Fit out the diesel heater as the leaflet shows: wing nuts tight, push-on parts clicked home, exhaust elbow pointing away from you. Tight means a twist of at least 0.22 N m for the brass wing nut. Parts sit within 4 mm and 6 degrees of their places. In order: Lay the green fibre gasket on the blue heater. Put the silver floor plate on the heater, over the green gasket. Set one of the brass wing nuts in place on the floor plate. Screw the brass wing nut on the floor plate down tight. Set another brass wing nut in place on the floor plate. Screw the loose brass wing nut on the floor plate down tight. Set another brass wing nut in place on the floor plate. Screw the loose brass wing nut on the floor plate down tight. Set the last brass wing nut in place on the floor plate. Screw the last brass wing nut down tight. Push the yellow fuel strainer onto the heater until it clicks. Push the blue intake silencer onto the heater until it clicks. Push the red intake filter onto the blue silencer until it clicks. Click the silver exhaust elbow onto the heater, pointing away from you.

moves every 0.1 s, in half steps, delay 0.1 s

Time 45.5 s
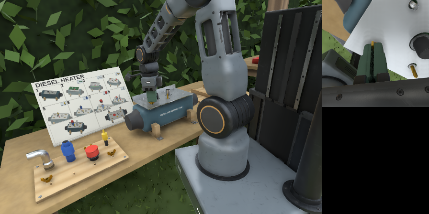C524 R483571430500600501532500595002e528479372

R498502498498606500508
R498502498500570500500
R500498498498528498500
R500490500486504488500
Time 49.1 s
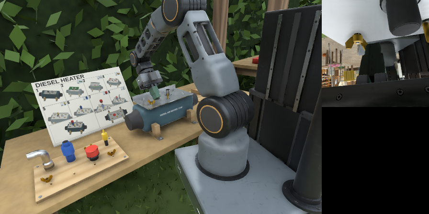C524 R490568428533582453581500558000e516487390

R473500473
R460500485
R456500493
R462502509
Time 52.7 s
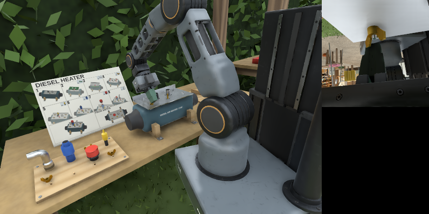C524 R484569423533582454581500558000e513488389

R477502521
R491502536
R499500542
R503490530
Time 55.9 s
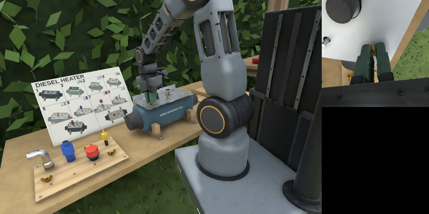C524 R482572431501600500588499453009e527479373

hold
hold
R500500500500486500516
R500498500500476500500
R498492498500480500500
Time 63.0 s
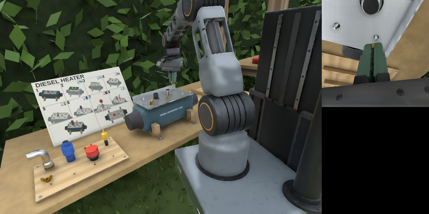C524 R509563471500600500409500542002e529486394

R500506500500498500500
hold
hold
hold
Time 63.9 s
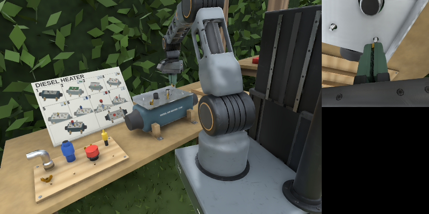C524 R509566472500600500409500541002e528487395

R500512500
R500512500
R500512500
R500510500
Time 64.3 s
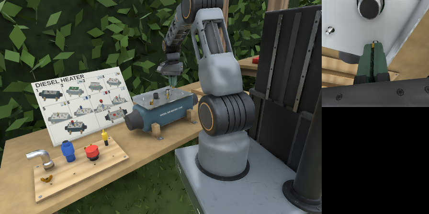C524 R509569472500600500409500541002e528487396

R500510500
R500512500
R500510500
hold
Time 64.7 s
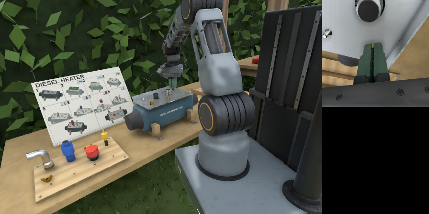C524 R509571472500600500409500541002e528487397

hold
R500502498500546500500
R500502498500594500500
R500502498500614500500
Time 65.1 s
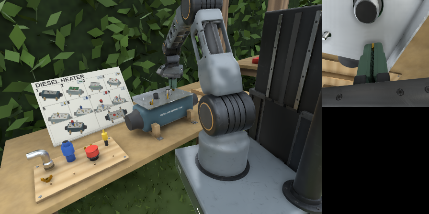C524 R509571472500600500420500560002e528487397

R500502498500616500500
R500502498500616500500
R500502498500616500500
R500502498500616500500
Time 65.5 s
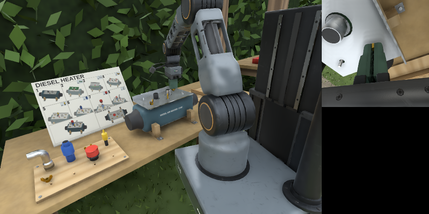C524 R509571471500600500491500600002e528487396

R500502498500616500510
R500502498500616500506
R498502500500608500508
R500502500500568500500
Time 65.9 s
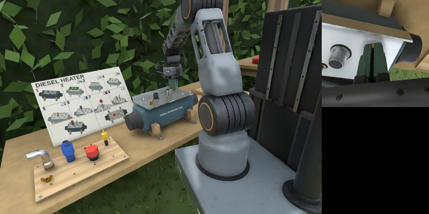C524 R509571471500600500568500573002e528487396

R500502500500526500500
hold
hold
hold
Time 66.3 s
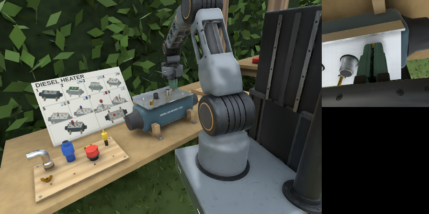C524 R509571471500600500582500558008e528487396

R500498500498500498500
R500490500486500490500
R498484502473500481500
R498480502463500473500
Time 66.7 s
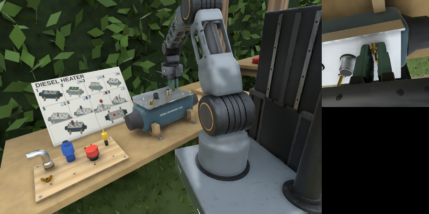C524 R509570471505600494582500558010e526490400

R502480502459500471490
R512484508459500471500
R524490513461500473500
R526494513467500477500
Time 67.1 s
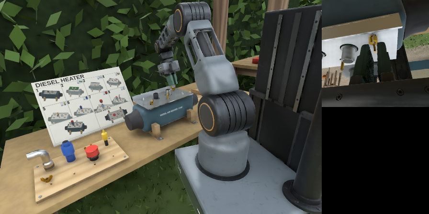C524 R510566472524591466582500558008e521501413

R522496509475498483500
R512498506488498490500
R504500502496500496500
hold
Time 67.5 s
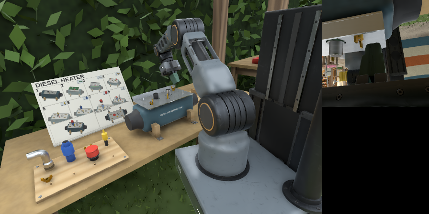C524 R514565474533582453581500558000e520507418

hold
R506512488
R513520476
R511514464
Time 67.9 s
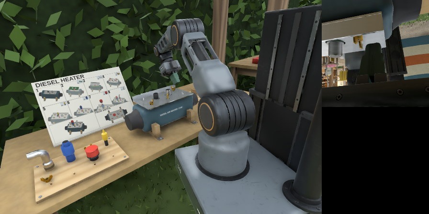C524 R515567472533582453582500558000e521505417

R501504458
R485500462
R473500475
R460500485
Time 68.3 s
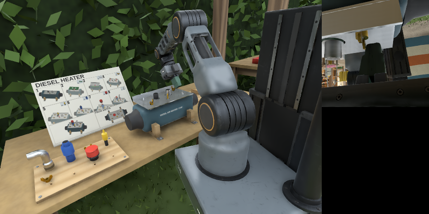C524 R514568465533582453582500558000e521500412

R454500493
R462500509
R477502523
R491502536
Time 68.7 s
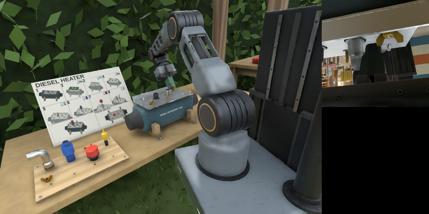C524 R506568465534582453582500558000e517503414

R501502542
R517502535
R527500523
R539500517
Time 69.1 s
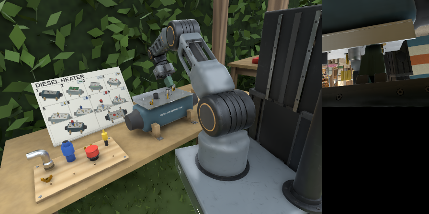C524 R507568472533582453582500558000e518508418

R546502513
R538502495
R523502479
R513502464
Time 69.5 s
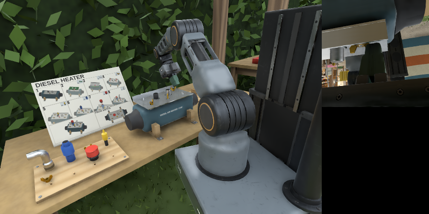C524 R514568473533582453582500558000e521505417

R505502454
R489502460
R471500473
R460500485
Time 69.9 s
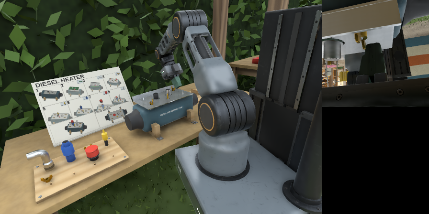C524 R514569465533582453582500558000e521500412

R454500493
R462500509
R475502523
R491502536
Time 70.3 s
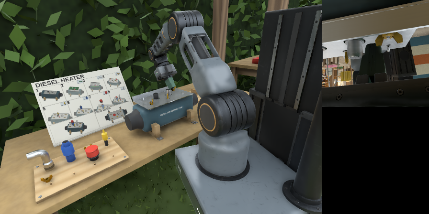C524 R506568465534582453582500558000e517503414

R501502542
R515500536
R527500523
R539500517
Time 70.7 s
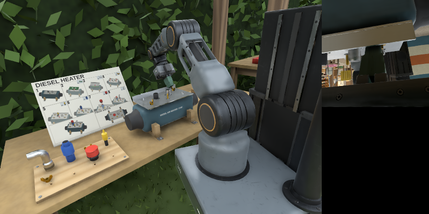C524 R507569472533582453582500558000e518508418

R544502509
R538502495
R525502479
R515504466
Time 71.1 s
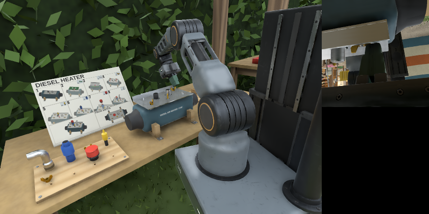C524 R514568473533582453582500558000e521505417

R505504454
R489502460
R471498473
R460500485
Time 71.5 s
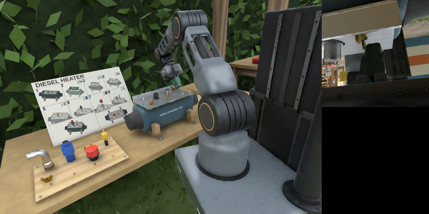C524 R514569465533582453582500558000e521500412

R454500493
R462500509
R477502523
R491502534
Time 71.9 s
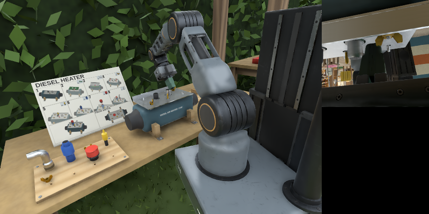C524 R506569465534582453582500558000e517503414

R501502542
R515502536
R527502523
R537500517
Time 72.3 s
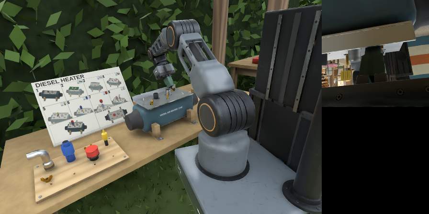C524 R507569472533582453582500558000e517508418

R546500513
R538502495
R525502479
R513502466
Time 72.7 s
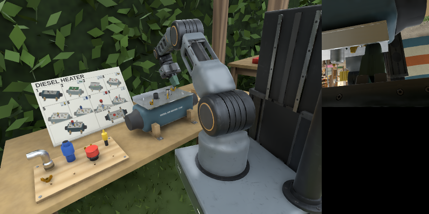C524 R514569473533582453582500558000e521505417

R505504456
R489502460
R471498473
R460500485
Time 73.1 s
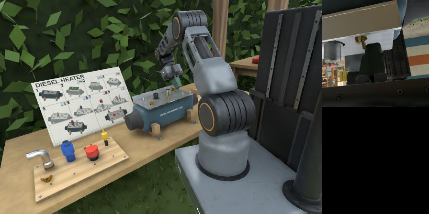C524 R514569465533582453582500558000e521500412

R454500493
R462500509
R475502523
R491502534
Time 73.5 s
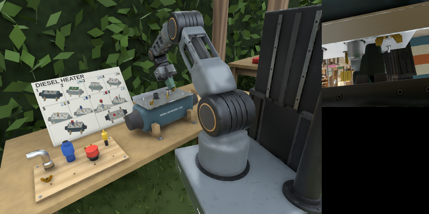C524 R506569465534582453582500558000e517503414

R499502540
R503490528
R502482512502500502514
R504488502518502511500
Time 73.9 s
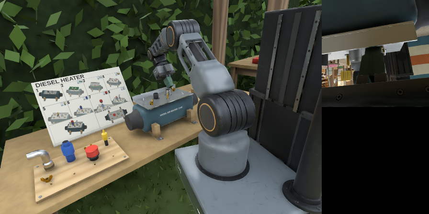C524 R506568471533582453582500558000e517507417

R508502500535502523500
R510508500545504533500
R510508500549504535500
R510506502549504533500
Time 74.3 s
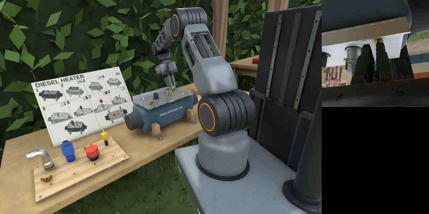C524 R507568472517595475583500556014e524493405

R508504502543504529500
R504502502527502517500
hold
hold
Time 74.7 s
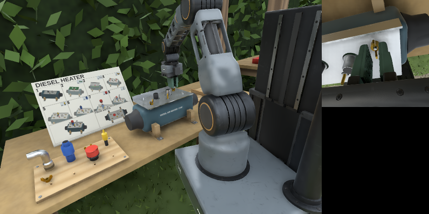C524 R509569472500600500584500555014e528487396

R500500500500500500500
hold
hold
R498506500
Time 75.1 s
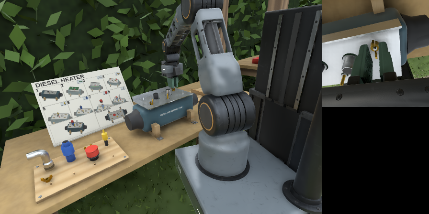C524 R509569472500600500584500555014e528487396

R498512498500502500496
R500514498
R500512500500506500500
R500508500500544500500
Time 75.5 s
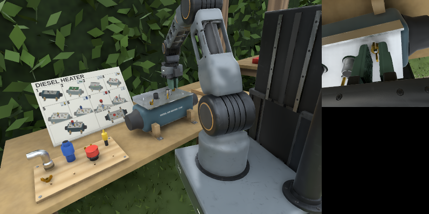C524 R509571471500600500585500553014e528487397

R500504500500584500500
R500500500500588500500
R500498500500572500500
R500498500500562500497
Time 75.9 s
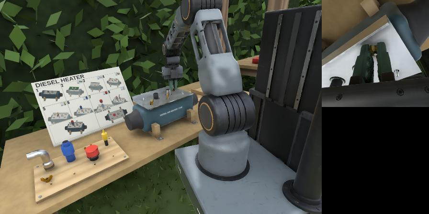C524 R509572472500600500600500505011e528488397

R498500500500560500509
R498500500500560500500
R498500500500558500500
R498500500500546500500
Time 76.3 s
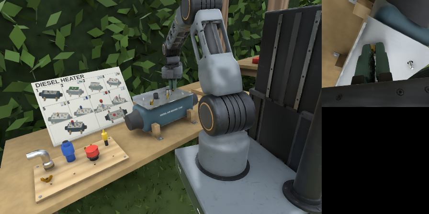C524 R509572472500600500593500463007e528488397

R498500500500532500500
R498500500500522500500
R498500500500520502500
R498500500500522502497
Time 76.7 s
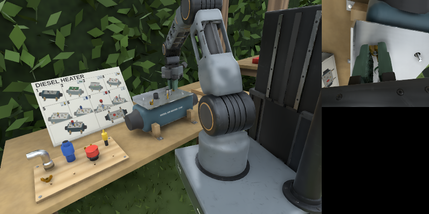C524 R509572472500600500582499443012e528488397

R500500500500494500500
hold
hold
hold
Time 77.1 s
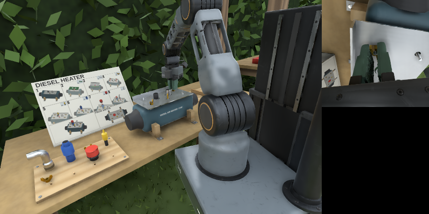C524 R509572471500600500583500445010e528488397

hold
R500500500500488500515
R500498500500476500500
R500490500500480500500
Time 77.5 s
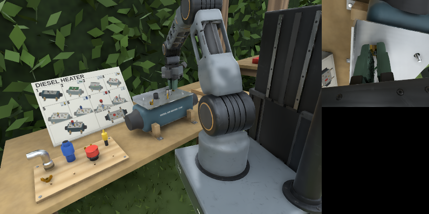C524 R509572471500600500588500453008e528488397

R498480498500490500500
R492464494500486500500
R482454487500476500500
R461454471500460500500
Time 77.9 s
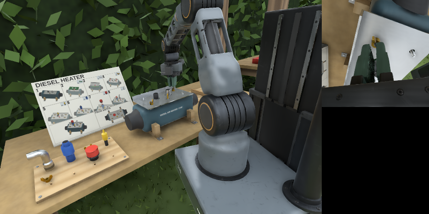C524 R507565470500600500593500464012e528486394

R441466456500448500500
R420484438500436500500
R408500429500428500492
R402512423498422500500
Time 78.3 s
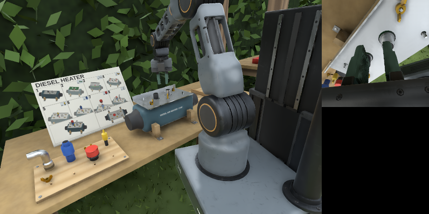C524 R491561458501600500600499508025e525483386

R400516423498420500500
R400518423500422500500
R398516421500422500500
R398516421498422502500
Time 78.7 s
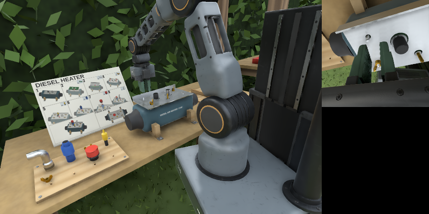C524 R470564442501600501579499561017e519483382

R398518423498420502500
R400518423498420500500
R398518421498422500500
R398520421498422502500
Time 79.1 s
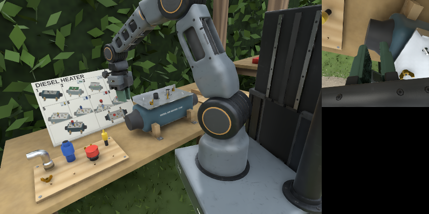C524 R448568426501600500532499595017e510485380

R398524423500420502500
R402532425500420502500
R406544427498422500500
R416560437498424500500
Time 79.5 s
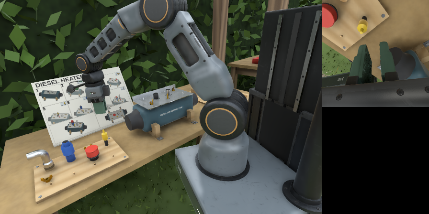C524 R428574410501600500475500597017e498491378

R428572446498428502500
R451576463498438502500
R469572479500450502500
R486554490500466502500
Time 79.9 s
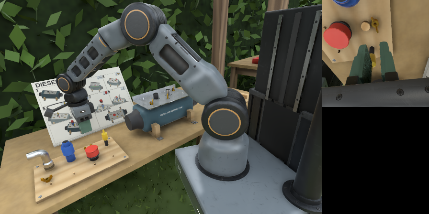C524 R417589401501600500435500576017e486499377

R494532496500480500500
R498512500500492500500
R500504500
hold
